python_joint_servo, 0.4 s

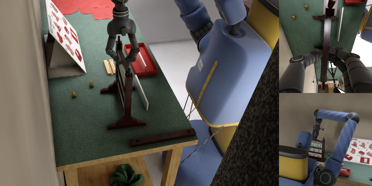R joints 147 15 -108 99 -64 56 5, 606 113 276, -4 17 -98, -100 2 5, 12, tips 0 -18 176, 15 16 178, -15 16 178. Torso joints 321. Base. Camera 830 1099 1010, -22 -71 -67, -97 24 6
arm.servo_j([2.558, 0.258, -1.888, 1.726, -1.116, 0.982, 0.081])
arm.gripper.move(0.012)
arm.move_thumb(0.000, -0.018, 0.176)
arm.move_index(0.015, 0.016, 0.178)
arm.move_middle(-0.015, 0.016, 0.178)
torso.move(0.321)
base.move(0.000, 0.000, 0.000)

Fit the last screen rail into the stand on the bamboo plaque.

arm.servo_j([2.568, 0.224, -1.911, 1.717, -1.136, 0.992, 0.060])
arm.gripper.move(0.000)
arm.move_thumb(0.000, 0.008, 0.164)
arm.move_index(0.015, -0.004, 0.169)
arm.move_middle(-0.015, -0.004, 0.169)
